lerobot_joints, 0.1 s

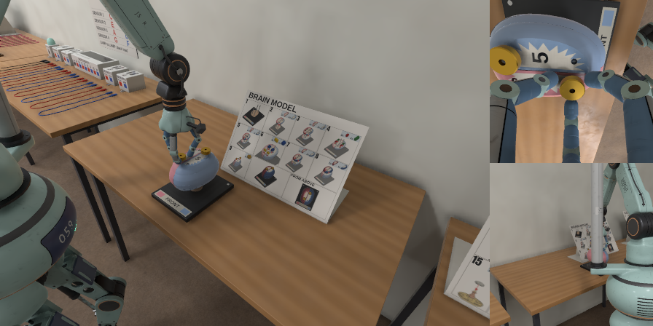R joints -27 24 122 -6 29 -164, 363 183 154, 1 -1 -100, -96 -28 0, 35, tips 0 -26 147, 22 13 147, -22 12 147. Torso joints 311. Base. Camera 434 -489 598, 14 80 -58, 99 -15 4
{"j1.pos": -26.7, "j2.pos": 24.4, "j3.pos": 121.9, "j4.pos": -6.4, "j5.pos": 29.3, "j6.pos": -164.2, "grip.pos": 24, "thumb_x.pos": 0.0, "thumb_y.pos": -25.7, "thumb_z.pos": 147.0, "index_x.pos": 22.0, "index_y.pos": 12.9, "index_z.pos": 146.6, "middle_x.pos": -21.5, "middle_y.pos": 12.2, "middle_z.pos": 146.6, "t1.pos": 311.1, "forward.pos": 0.0, "left.pos": 0.0, "turn_left.pos": 0.0}

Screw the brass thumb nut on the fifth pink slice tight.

{"j1.pos": -26.8, "j2.pos": 24.5, "j3.pos": 121.7, "j4.pos": -6.4, "j5.pos": 29.5, "j6.pos": -164.4, "grip.pos": 24, "thumb_x.pos": 0.0, "thumb_y.pos": -25.7, "thumb_z.pos": 147.0, "index_x.pos": 22.2, "index_y.pos": 13.1, "index_z.pos": 146.6, "middle_x.pos": -21.6, "middle_y.pos": 12.1, "middle_z.pos": 146.6, "t1.pos": 311.1, "forward.pos": -0.1, "left.pos": 0.0, "turn_left.pos": 0.0}
